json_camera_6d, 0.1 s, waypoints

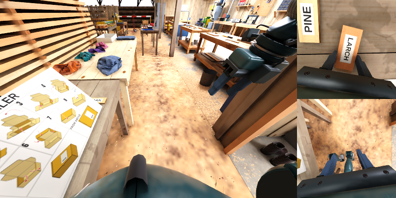R 232 -24 311, -16 60 78, 98 3 18, 60. L -567 160 460, -23 71 67, 19 -64 74, 54. Base. Camera 451, 0 -75 -66
{"right": {"position": [0.232, -0.024, 0.311], "rotation": [-0.081, -0.800, 0.594, 0.983, 0.034, 0.180], "gripper": 0.060}, "left": {"position": [-0.567, 0.160, 0.460], "rotation": [-0.956, -0.294, -0.014, 0.187, -0.642, 0.744], "gripper": 0.054}, "base": [0.000, 0.000, 0.000]}

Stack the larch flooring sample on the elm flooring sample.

{"right": {"position": [0.232, -0.024, 0.311], "rotation": [-0.081, -0.800, 0.594, 0.983, 0.034, 0.179], "gripper": 0.060}, "left": {"position": [-0.567, 0.161, 0.461], "rotation": [-0.957, -0.289, -0.008, 0.188, -0.642, 0.744], "gripper": 0.066}, "base": [0.000, 0.000, 0.000]}
